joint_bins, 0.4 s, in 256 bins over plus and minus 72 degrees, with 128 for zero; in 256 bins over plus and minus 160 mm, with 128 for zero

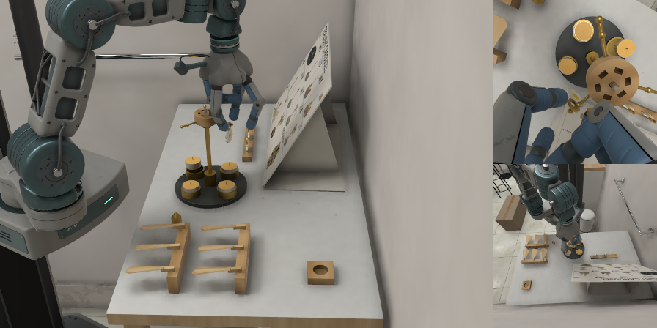R joints 24 -91 17 85 -1 78 -31, 369 298 194, 0 0 -100, -15 99 0, 30, tips 0 -25 158, -23 0 98, 0 25 157, -51 0 158. Torso joints 578. Base. Camera 1058 -693 803, -47 72 -52, 85 53 -3

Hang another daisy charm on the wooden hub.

111 136 134 113 131 137 129 48 128 128 128 128 128 128 128 128 128 128 128 128 128 128 128 128
